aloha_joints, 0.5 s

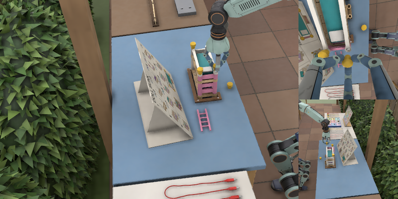R joints 22 15 97 5 58 -166, 438 -171 203, 0 0 -100, -79 61 0, 20, tips 0 -19 146, 14 8 145, -17 9 146. Torso joints 196. Base. Camera 720 926 1164, 1 -70 -71, -99 8 -10
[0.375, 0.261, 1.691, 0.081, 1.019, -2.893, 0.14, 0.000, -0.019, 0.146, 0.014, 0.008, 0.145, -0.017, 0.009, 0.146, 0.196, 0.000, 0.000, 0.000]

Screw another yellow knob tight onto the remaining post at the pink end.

[0.399, 0.268, 1.695, 0.084, 1.002, -2.933, 0.04, 0.000, -0.008, 0.140, -0.001, 0.000, 0.137, -0.002, 0.000, 0.138, 0.196, 0.000, 0.000, 0.000]
